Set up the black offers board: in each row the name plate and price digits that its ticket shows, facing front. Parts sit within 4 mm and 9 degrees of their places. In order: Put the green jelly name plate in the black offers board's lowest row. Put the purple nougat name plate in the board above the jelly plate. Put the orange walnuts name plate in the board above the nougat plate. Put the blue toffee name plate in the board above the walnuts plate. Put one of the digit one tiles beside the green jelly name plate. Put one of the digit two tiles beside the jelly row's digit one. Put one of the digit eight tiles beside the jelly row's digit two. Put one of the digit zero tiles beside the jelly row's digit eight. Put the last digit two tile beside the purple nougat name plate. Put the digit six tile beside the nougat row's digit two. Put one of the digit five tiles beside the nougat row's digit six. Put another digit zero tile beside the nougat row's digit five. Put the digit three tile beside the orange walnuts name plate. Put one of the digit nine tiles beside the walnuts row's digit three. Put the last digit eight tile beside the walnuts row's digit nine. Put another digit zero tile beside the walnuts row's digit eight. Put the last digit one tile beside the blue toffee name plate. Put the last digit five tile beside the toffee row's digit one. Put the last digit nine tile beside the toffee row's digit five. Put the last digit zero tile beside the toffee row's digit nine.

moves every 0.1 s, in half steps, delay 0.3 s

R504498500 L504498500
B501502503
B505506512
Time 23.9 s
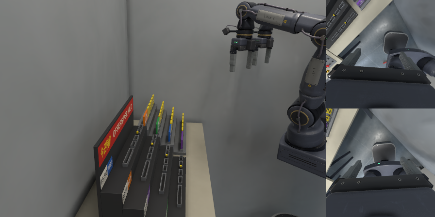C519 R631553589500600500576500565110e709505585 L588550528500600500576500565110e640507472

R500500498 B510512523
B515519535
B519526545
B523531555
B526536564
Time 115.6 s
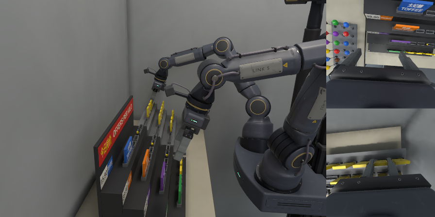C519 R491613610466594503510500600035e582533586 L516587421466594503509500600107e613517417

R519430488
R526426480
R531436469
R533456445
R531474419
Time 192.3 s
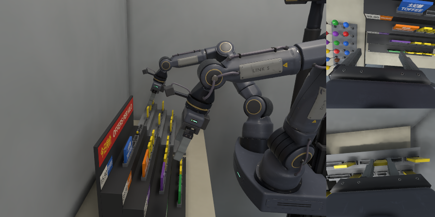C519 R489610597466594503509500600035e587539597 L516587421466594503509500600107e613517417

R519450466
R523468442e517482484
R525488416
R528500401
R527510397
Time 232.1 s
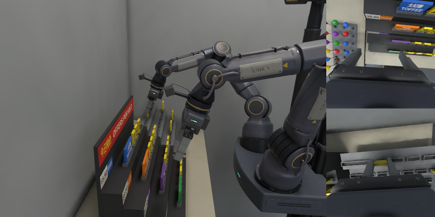C519 R487612570466594503510500600035e579540592 L516587421466594503509500600107e613517417

R504460500
R510438497
R513422493
R517414488
R518420472
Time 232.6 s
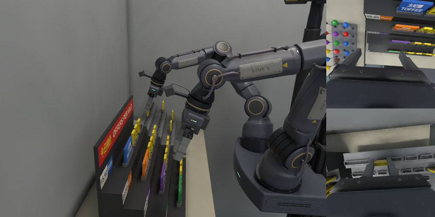C519 R487607570466594503510500600035e580539592 L516587421466594503509500600107e613517417

R513428447
R509440421e486490473
R504452407e473496468
R499464400e465500463
R497472394
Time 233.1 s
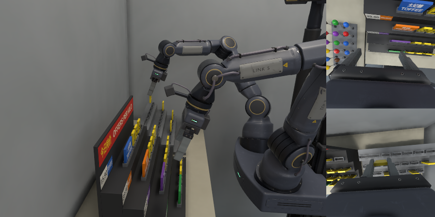C519 R491585559466594503510500600035e583533586 L516587420466594503509500600107e613517417

R493488396
R487506399
R482530411
R478552428
R475564444e454530474
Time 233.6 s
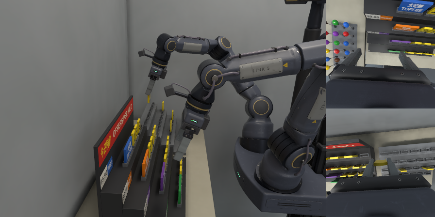C519 R489579534466594504510500600035e575533576 L516587420466594503509500600107e613517417

R476566458
R486554473
R493540485
R499522494
R502508500
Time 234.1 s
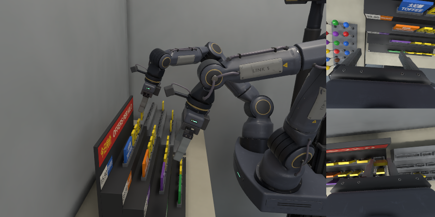C519 R482596516466594504510500600035e561540566 L516587420466594503509500600107e613517417

hold
hold
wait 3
R502498502
hold
hold
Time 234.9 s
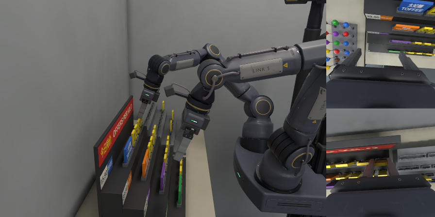C519 R482599516466594503510500600035e560540566 L516587420466594503509500600107e613517417

R500504502
R500510502
R500514502
R502512502
R502512502
R502510502
R502506502
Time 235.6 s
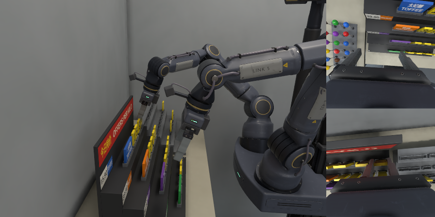C519 R482601516466594503510500600035e560541566 L516587420466594503509500600107e613517417

hold
R502500500
hold
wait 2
R502498502500500500510
R502498502500500500507
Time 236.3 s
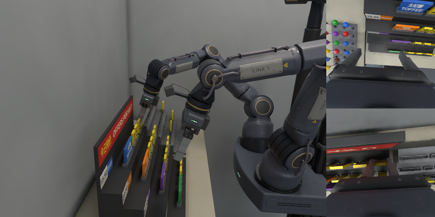C519 R481603516466594503510500600035e560542566 L516587420466594503509500600107e613517417

hold
hold
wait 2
R504492500
R508482499
R514468501
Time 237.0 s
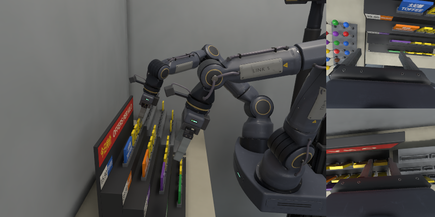C519 R481603516466594503510500600042e560542566 L516587420466594503509500600107e613517417

R520452500
R530440497e522480504
R544436494e529476506
R561446491500500500540e537470509
R579460485500500500540e547466512
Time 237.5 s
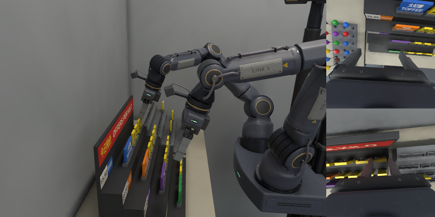C519 R484595516466594503510500600042e563538567 L516587420466594503509500600107e613517417

R589476482500500500540e551466514
R591484482500500500540e551470512
R585488483500500500540e547474510
R573490486500500500540
R555492489500500498537
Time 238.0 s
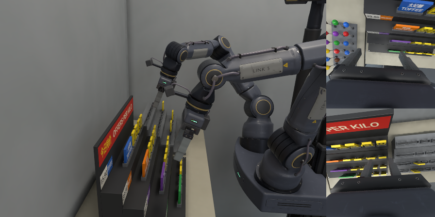C519 R503585512466594503510500600052e576529570 L516587420466594503509500600107e613517417

R540494493
R524496496
R510498499
hold
hold
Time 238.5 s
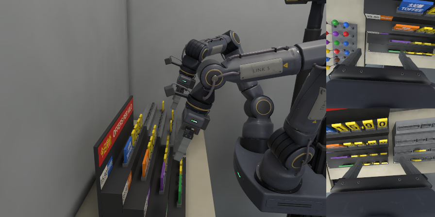C519 R518583508466594503509500600110e584525570 L516587420466594503509500600107e613517417

hold
hold
hold
hold
hold
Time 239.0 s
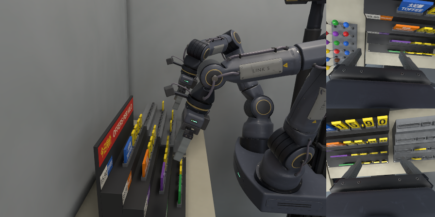C519 R519582508466594503510500600110e584525570 L516587420466594503509500600107e613517417

hold
hold
hold
hold
hold
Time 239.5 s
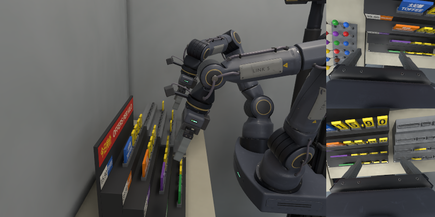C519 R519582508466594503510500600110e584525570 L516587420466594503509500600107e613517417

done
